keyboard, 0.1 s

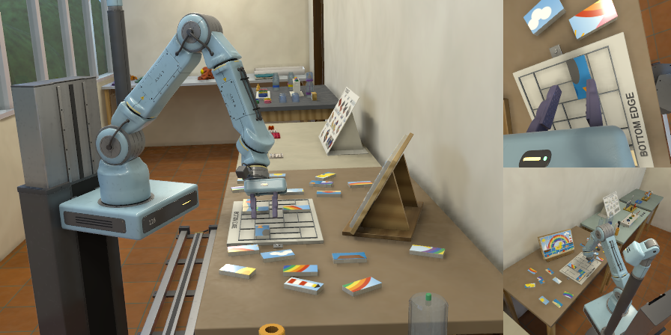R -9 473 1381, -3 84 -54, -99 5 13, 41. Base. Camera 532, -1 25 97, 100 4 0

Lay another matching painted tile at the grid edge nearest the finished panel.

> d8 s18 i3 e7 l4
